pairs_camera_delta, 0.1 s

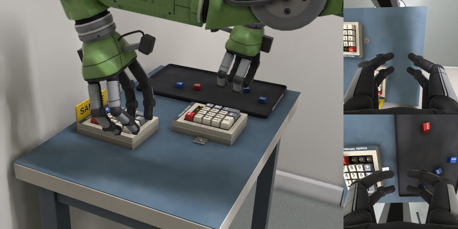R 138 -59 1022, -16 86 49, 45 -38 81, 24, tips 18 -20 131, 18 20 131, -18 20 130, -18 -20 131. L -67 9 769, 30 87 39, -42 49 -77, 30, tips 18 23 146, 18 -23 147, -18 -23 147, -18 23 147. Base. Camera 452, 2 -90 -44

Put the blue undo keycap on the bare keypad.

R: position x=+38 y=-3 z=+33 rotation rx=+0.4 ry=+0.2 rz=-0.3 grip=+1 thumb thumb_x=+0 thumb_y=+1 thumb_z=-1 index index_x=+0 index_y=+0 index_z=+0 middle middle_x=+0 middle_y=+0 middle_z=+0 ring ring_x=+0 ring_y=+0 ring_z=+0 | L: position x=+0 y=+0 z=+0 grip=-1 thumb thumb_x=+0 thumb_y=+0 thumb_z=+0 index index_x=+0 index_y=+0 index_z=+0 middle middle_x=+0 middle_y=+0 middle_z=+0 ring ring_x=+0 ring_y=+0 ring_z=+0 | base forward=+0 left=+0 turn_left=+0.0
